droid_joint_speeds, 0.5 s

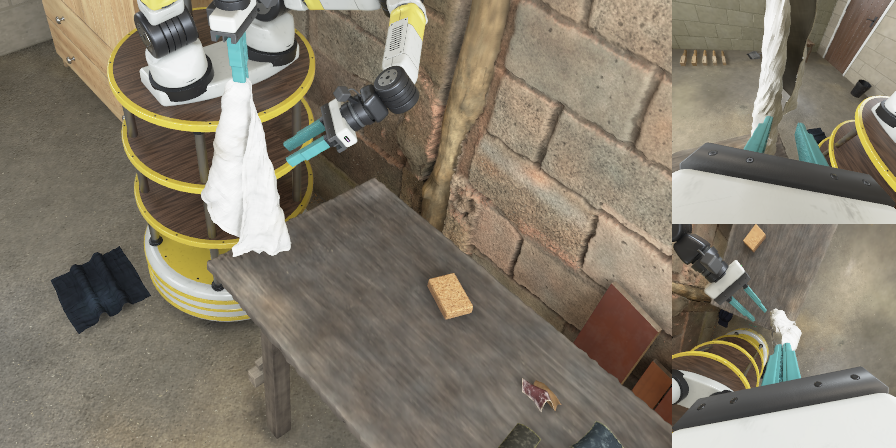R joints 1 16 2 65 -10 94 -40, 590 -224 560, 7 0 -100, 64 -77 4, 2. L joints 24 64 66 76 -9 71 -87, 606 -121 329, -37 -74 -56, -90 44 0, 40. Camera 1624 -769 1379, -55 42 -73, 58 82 3

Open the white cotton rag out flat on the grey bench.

[0.00, 0.00, 0.00, 0.00, 0.00, 0.00, 0.00, 1.00, 0.00, 0.00, 0.00, 0.00, 0.00, 0.00, 0.00, 0.64]
